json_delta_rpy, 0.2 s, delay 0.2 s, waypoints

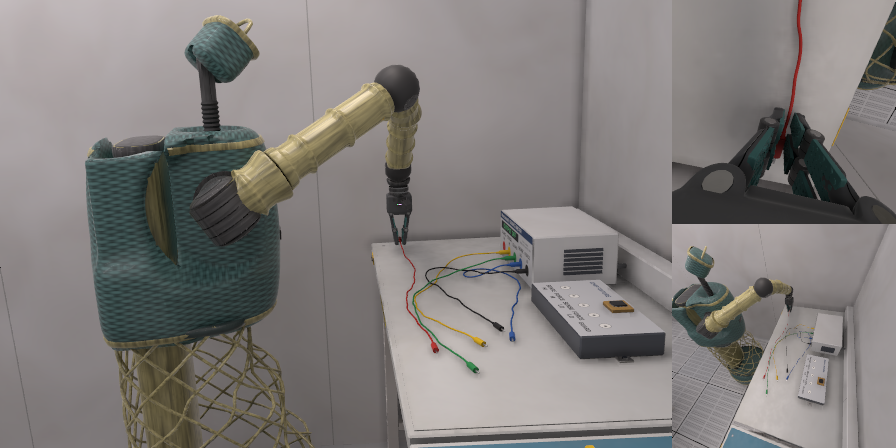R 608 309 896, 0 0 -100, -98 20 0, 11. Base. Camera 110 -1640 1441, 14 96 -24, 99 -16 -5

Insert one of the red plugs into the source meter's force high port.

{"arm": {"position": {"x": 13.4, "y": -42.7, "z": 40.0}, "rotation": {"roll": -0.8, "pitch": 0.4, "yaw": -17.9}, "grip": 0.00}, "base": {"forward": 0.2, "left": 0.0, "turn_left": 0.0}}
